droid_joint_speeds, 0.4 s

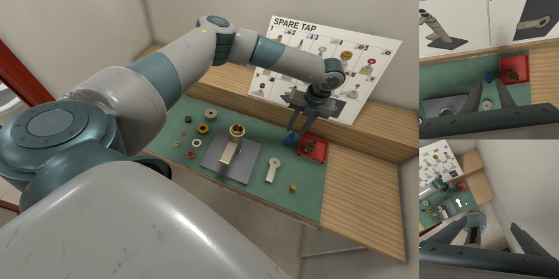R joints 164 18 -129 76 -33 109 -127, 463 -182 776, 4 -13 -99, -22 -97 12, 128. L joints 80 25 -97 82 -98 78 -102, 671 129 109, 0 0 -100, 33 -94 0, 40. Torso joints 854. Base. Head 44 56. Camera 107 51 717, 40 39 -83, 70 -72 0

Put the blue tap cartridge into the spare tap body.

[0.00, 0.00, 0.00, 0.00, 0.00, 0.00, 0.00, 0.00, 0.00, 0.00, 0.00, 0.00, 0.00, 0.00, 0.00, 0.69, 0.000, 0.000, 0.000, 0.000, 0.00, 0.00]
